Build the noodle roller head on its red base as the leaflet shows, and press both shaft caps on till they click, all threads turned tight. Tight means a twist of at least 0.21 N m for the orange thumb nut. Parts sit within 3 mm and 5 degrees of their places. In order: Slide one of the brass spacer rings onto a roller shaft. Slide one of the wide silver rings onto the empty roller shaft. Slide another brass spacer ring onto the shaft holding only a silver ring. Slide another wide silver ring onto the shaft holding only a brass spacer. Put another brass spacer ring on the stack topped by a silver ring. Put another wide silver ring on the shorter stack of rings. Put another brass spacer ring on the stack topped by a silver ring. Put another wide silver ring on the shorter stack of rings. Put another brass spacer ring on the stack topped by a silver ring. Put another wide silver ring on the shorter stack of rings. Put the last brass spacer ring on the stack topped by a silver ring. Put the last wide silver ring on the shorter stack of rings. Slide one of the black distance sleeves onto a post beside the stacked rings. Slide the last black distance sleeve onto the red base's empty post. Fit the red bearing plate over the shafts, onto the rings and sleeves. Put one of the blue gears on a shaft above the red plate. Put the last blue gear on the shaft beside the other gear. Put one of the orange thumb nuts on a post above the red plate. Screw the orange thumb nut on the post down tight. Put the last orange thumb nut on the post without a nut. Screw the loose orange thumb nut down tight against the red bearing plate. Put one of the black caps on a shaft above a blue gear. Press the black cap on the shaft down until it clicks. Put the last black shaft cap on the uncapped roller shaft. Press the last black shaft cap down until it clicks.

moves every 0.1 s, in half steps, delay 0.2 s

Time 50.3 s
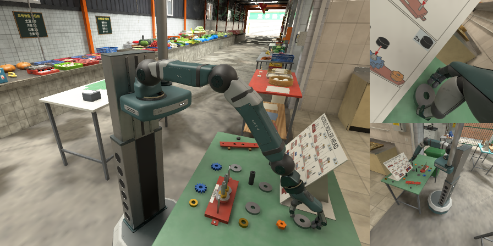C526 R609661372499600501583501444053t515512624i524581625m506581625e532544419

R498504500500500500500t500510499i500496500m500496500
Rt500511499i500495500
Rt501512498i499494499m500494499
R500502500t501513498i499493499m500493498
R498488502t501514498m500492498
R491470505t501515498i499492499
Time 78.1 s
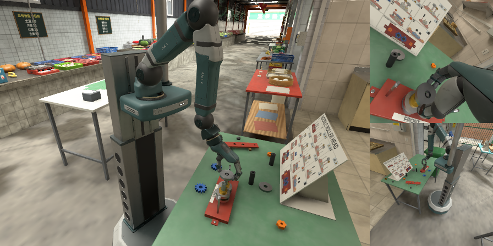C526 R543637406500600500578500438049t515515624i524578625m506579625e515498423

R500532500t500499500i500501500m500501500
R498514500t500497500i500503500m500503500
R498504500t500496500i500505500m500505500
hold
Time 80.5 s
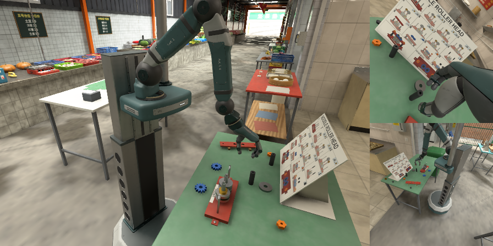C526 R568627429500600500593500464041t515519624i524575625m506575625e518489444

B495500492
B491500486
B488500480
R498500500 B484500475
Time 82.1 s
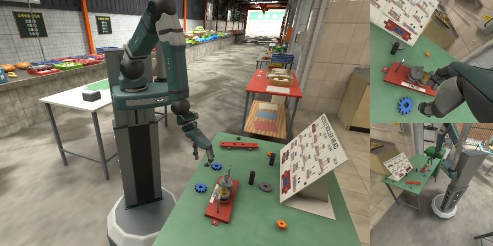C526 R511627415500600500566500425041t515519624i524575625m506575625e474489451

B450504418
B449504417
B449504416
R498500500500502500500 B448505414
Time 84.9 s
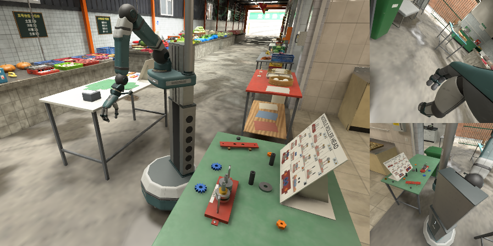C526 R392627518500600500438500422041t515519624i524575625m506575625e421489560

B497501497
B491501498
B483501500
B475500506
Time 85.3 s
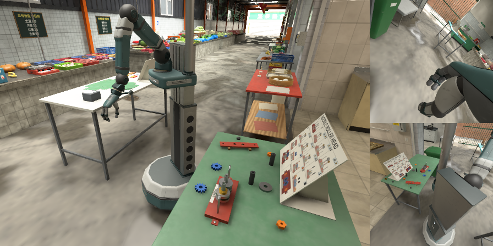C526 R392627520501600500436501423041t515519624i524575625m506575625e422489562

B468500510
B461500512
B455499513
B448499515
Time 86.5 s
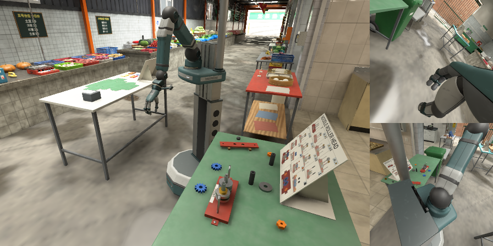C526 R456627547500600500440500420041t515519624i524575625m506575625e484489591

B428498505
B429498504
B432498503
B436498502
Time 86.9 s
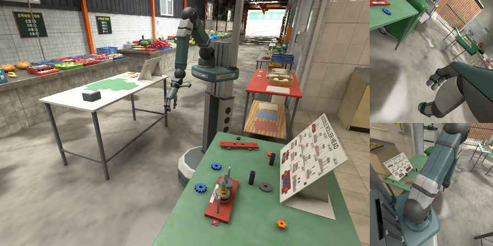C526 R485627561500600500442500419041t515519624i524575625m506575625e512489605

B441499502
B445499501
B451499502
R500500500 B457499502
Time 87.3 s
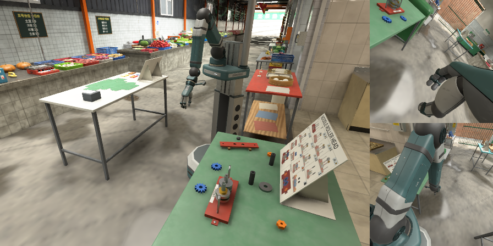C526 R508627573500600500443500418041t515519624i524575625m506575625e534489618

B464499501
B471499500
B479499500
B486499499
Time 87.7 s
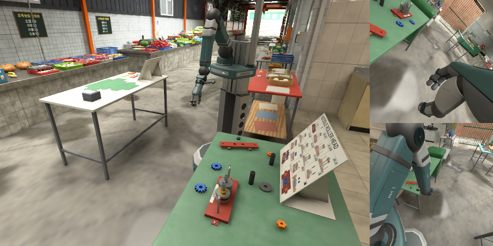C526 R522627581500600500444500417041t515519624i524575625m506575625e546489625

hold
hold
hold
hold
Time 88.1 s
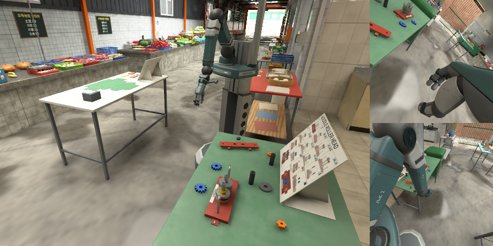C526 R525627584500600500443500418041t515519624i524575625m506575625e551489628

hold
hold
hold
hold
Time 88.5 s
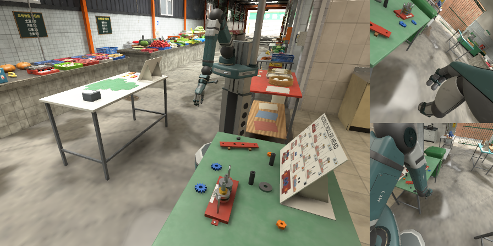C526 R526627583500600500444500417041t515519624i524575625m506575625e552489628

hold
B501500502
B504500508
B508500518
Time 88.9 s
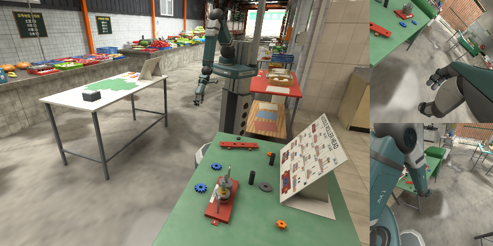C526 R526627583500600500444500417041t515519624i524575625m506575625e552489628

B513500530
R500500498 B518501541
B523501552
R500500498 B527502561
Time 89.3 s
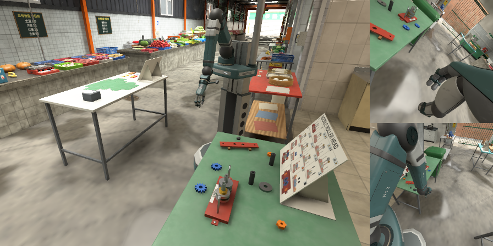C526 R529627576500600500449500414041t515519624i524575625m506575625e551489622

B530502570
B533503576
R502500500 B535503581
B537504584
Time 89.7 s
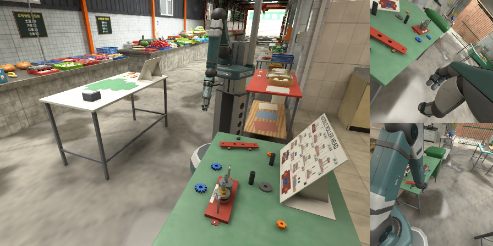C526 R540627557500600500466500406041t515519624i524575625m506575625e554489607

R500500500500500500500 B539504586
B540504586
B539504585
B538504583
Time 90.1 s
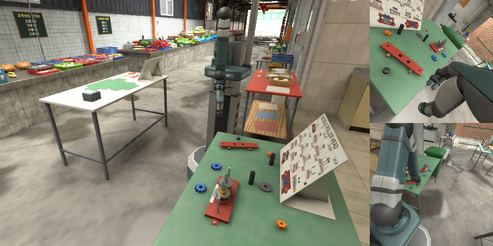C526 R560627537500600500490500401041t515519624i524575625m506575625e562489589

B537504579
R502500500 B536504574
B533503568
B530503561
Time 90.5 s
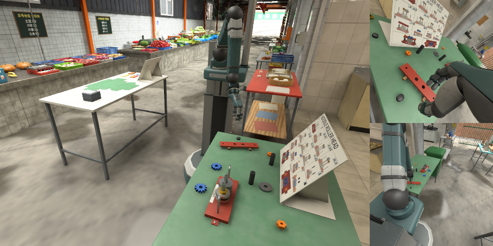C526 R584627523500600500513500401041t515519624i524575625m506575625e573489573

R500500502 B526503553
B522502545
R498500500 B518502535
B514502527
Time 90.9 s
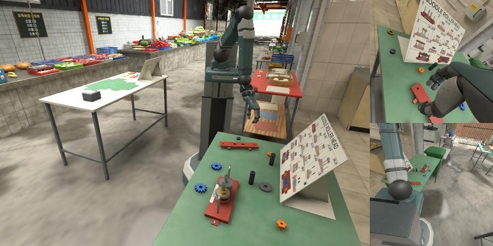C526 R603627516500600500530500405041t515519624i524575625m506575625e583489564

B509502517
R498498500 B503502507
R498498502
hold
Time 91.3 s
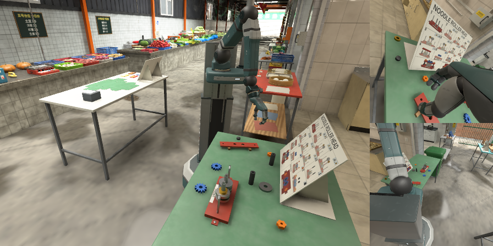C526 R609627513500600500535500406041t515519624i524575625m506575625e587489561

hold
hold
hold
hold
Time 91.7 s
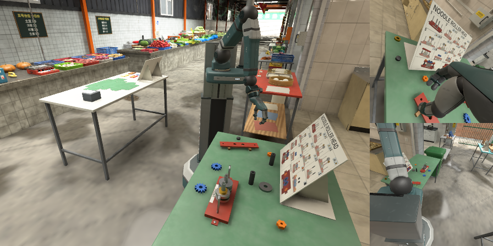C526 R609627514500600500535500406041t515519624i524575625m506575625e587489561

R519506497500496500500 B500500500
R542512491500492500500
R569520486500486500500
R590528483500482500500
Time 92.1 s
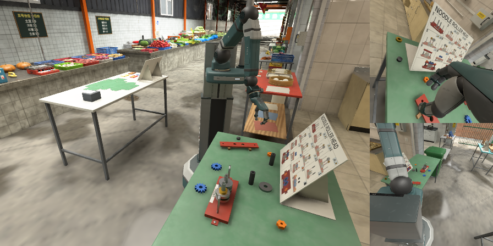C526 R611627513500600500537500407041t515519624i524575625m506575625e588489561

R603530479500480500500
R607532478500482500500
R609532478500482498500
R609532478498484498500
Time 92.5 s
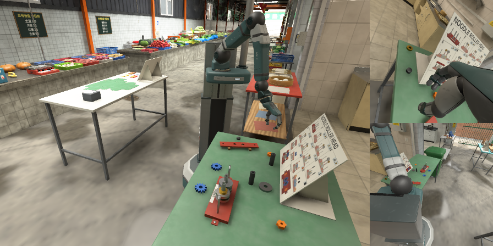C526 R633634508499600501550501413041t515519624i524575625m506575625e600499558

R608530474498484498500
R607532468498486500500
R604532461500490498500
R599532454500492498500
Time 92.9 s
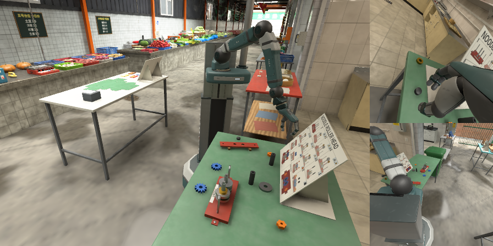C526 R655641502499600500559501420041t515519624i524575625m506575625e611511556

R595530445498492498500
R590530440
R582530437498496498500
R572526437
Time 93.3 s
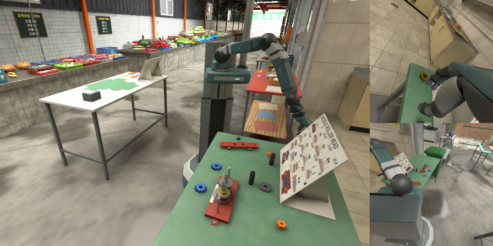C526 R675648491499600501563501423041t515519624i524575625m506575625e618528554

R552520448
R533512463
R516506480
hold
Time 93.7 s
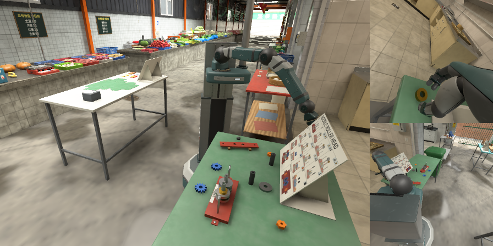C526 R686652481499600501564501424041t515519624i524575625m506575625e621543553

hold
R498498500
R498502500500500500500
R498520498
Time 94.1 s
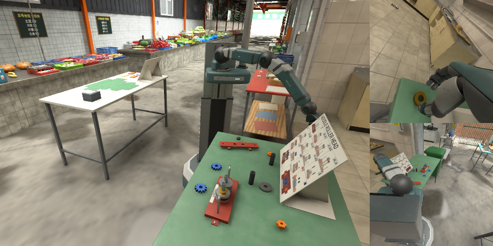C526 R688653479500600500564500423041t515519624i524575625m506575625e621547553

R498536498t500504500i500495500m500495500
R498540498
R500534500t500504500i500495500m500495500
R500520502t500503500i500495500m500495500
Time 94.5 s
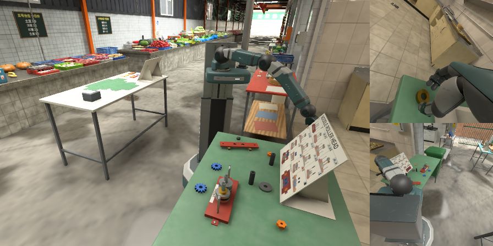C526 R687659479500600500564501423035t515521624i524571625m506571625e620553553

R500508502t500503500i500496500
Rt500503500
Rt501505499m500498499
R498500502t501517496i499492498m500493497
R493486505t502526492i498487496m500488495
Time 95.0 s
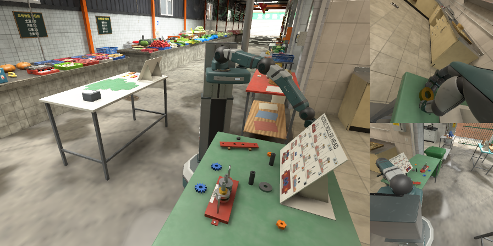C526 R687661479500600500564500423029t515523624i524568626m506567625e620556553

R485470514t502523493
R467466537
R445474559t502520494i498488497m499489496
R425482570500502500500t501519495i498489497m499490497
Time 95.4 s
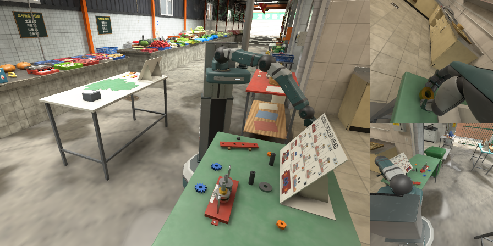C526 R685657481500600500564500423025t515526624i524567625m507567625e620545552

R413486570502504500500t501517495i498490497m499491497
R405488567502506500500t501516496i499491498m500492498
R401488558502508502500t501514497i499492498m500493498
R394488547502510502500
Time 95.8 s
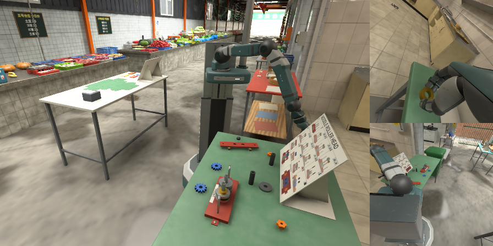C526 R669654496501600500563499422026t515526624i524567625m506566625e617526554

R392486538502512502500t501513497i499493498
R387486529502514500500t500512497m500494498
R386488525502518500500t500511497i499494498m500495498
R384488523502518500500t500510498i499495499
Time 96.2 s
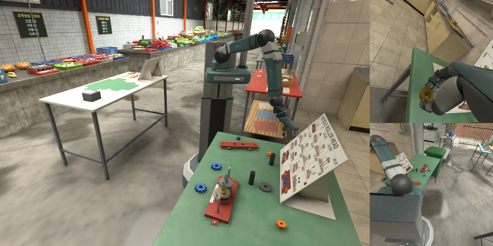C526 R647651506500600500556500417026t515525624i524566625m506566625e609515553

R385488521500518502500
R389488519500520502500t501512497i499494499
R400490517502520500500
R421492513502516500500
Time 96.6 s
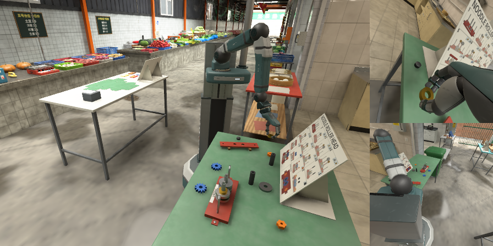C526 R624648511500600500545500411027t515525624i524566625m506566625e598508550

R446496509500510502500
R471498503
hold
hold
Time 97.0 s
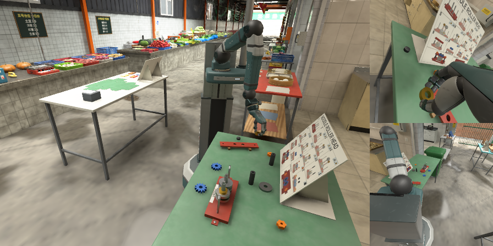C526 R610647514501600500536500407026t515525624i524567626m506566625e593507549

R498498500502502500500
R498498500
R498500500500500500500
hold
